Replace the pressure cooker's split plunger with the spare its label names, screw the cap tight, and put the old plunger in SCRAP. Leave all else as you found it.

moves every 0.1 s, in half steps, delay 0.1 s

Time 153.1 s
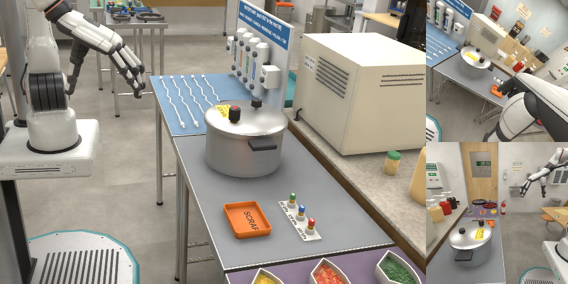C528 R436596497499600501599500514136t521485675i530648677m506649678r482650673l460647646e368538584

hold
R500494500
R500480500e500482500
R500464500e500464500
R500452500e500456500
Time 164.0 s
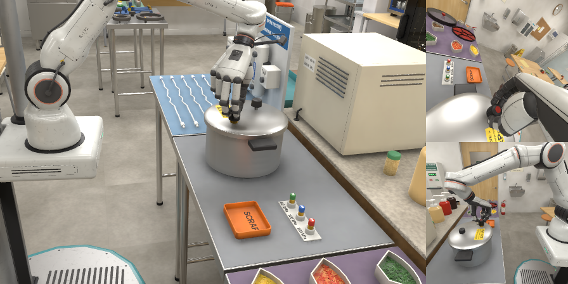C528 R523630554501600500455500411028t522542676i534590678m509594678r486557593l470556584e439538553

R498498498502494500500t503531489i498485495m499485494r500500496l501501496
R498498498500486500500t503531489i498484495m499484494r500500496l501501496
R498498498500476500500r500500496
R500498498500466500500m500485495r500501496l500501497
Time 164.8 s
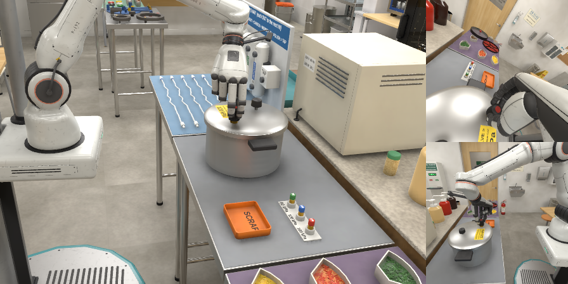C528 R523631555500600500505500400024t527544676i534588677m508590677r486558583l470558575e426530550

R502496498500460498500
Rt495531489m501487495r500502498l500501498
R499498496500496498500
R499498496
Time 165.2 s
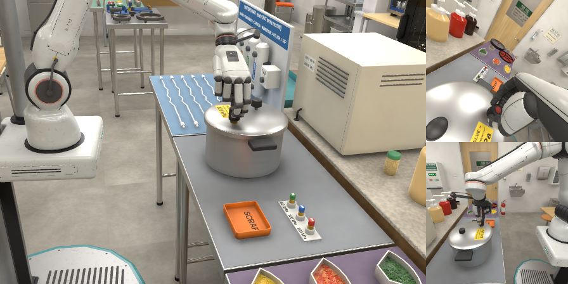C528 R523631555500600500523500403024t523544676i534587677m509592678r486559580l469560572e421527548

Rt499530489i497488496r499502499
R499498496500488500500t499528490i497489496m500487494
R499498496500468500500t499526491i498490497m500488495
R497496495500442498500t499525492
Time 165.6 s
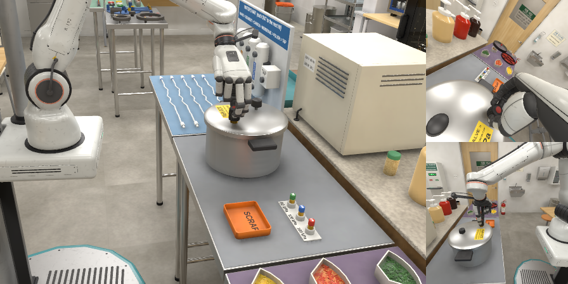C528 R523631555500600500535501406025t522544676i534587677m509592677r485561579l469560572e419526547

R497496495500418498500i498491497m500488496
R497496495502408498500t499525492m500489496
R496496493502408498500t499524492
R498496492499422496500
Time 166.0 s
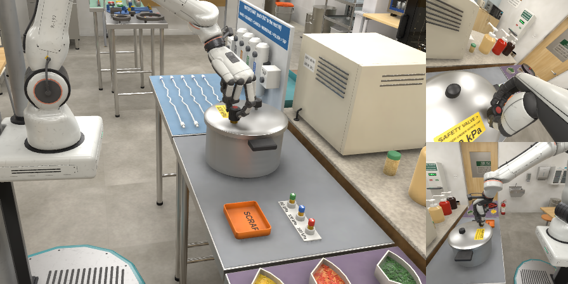C528 R522631555499600501585502447025t522543676i534587677m509592677r485561579l469560572e403521539

R498496492499444496500
R500496492502458498500
R500496492502462500500
R500496492502462500500
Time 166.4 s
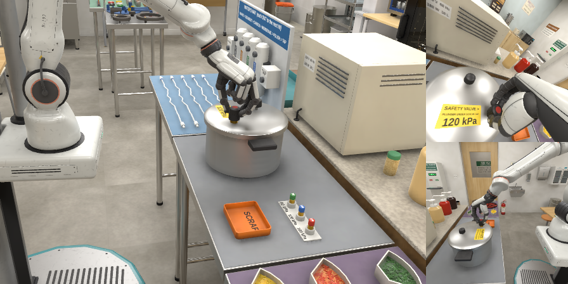C528 R522631555499600500598501479025t522543676i534587677m509592677r485561579l469560572e399520537

R500496492502464498500
R500496492502466498500
R502496491500468498500
R502496491500468500500
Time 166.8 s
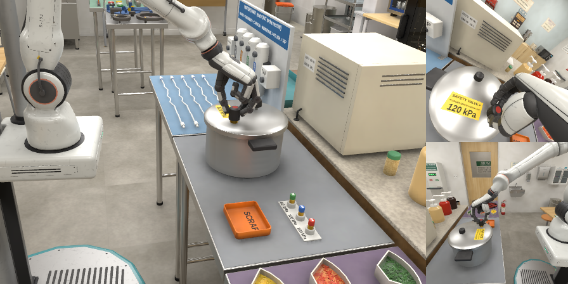C528 R522631555499600500600501510025t523543676i534587677m509592677r485561579l469560572e398520535

R502496491502468500500
R502496491502470500500
R502496491502466500500
R503496493502462500500
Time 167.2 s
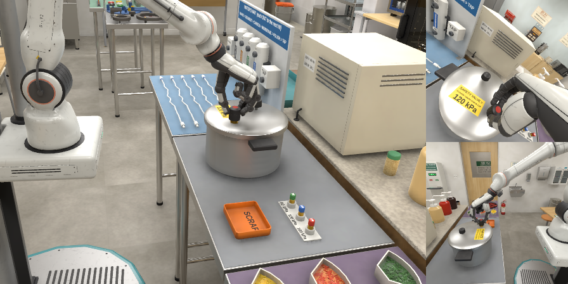C528 R521631555499600500594501534025t523544676i534588678m509592677r485561579l469560572e400520534

R503496493502460498500t497523493
R505496493502460498500
R505496493500456500500
R505496493500444500500
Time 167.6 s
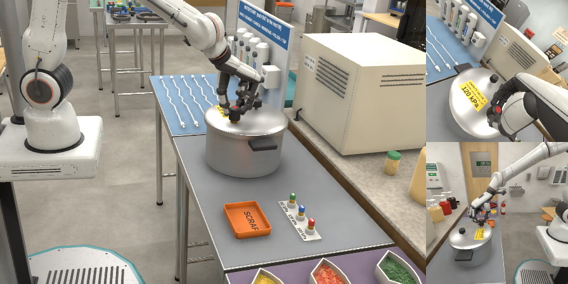C528 R521631555499600499579501562025t523544676i534588678m509592677r485561579l469560572e406521533

R505496493502432500500
R505496493502424502500
R505496495500414502500
R507496494500404502500t496522493
